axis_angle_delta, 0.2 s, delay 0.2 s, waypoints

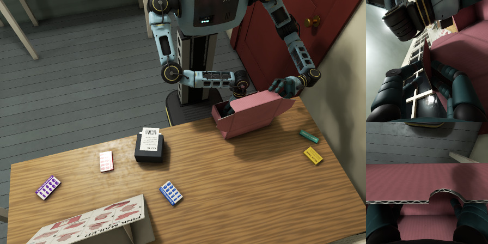R 417 55 20, 20 2 -98, -8 100 0, 101, tips 18 -58 131, 19 59 131, -19 58 131, -19 -57 131. L 467 169 223, 23 -97 10, 57 5 -82, 12, tips 19 15 131, 19 -13 131, -19 -15 131, -19 15 131. Base. Camera 1014 -391 1140, -48 13 -87, 26 97 0

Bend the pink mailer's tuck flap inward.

right position: 0.0 -0.1 -0.4; rotation: 0.74 -0.60 0.30 0.2; gripper: 8.5; thumb: 0.1 0.2 0.1; index: 0.0 -0.1 0.1; middle: 0.0 0.1 0.0; ring: 0.0 0.0 0.0
left position: 0.1 0.1 1.6; rotation: -0.09 1.00 0.00 27.8; gripper: 0.0; thumb: 0.0 0.0 0.0; index: 0.0 0.9 -0.4; middle: 0.0 0.0 0.0; ring: 0.0 -0.5 -0.2
base: 0.0 0.0 0.0
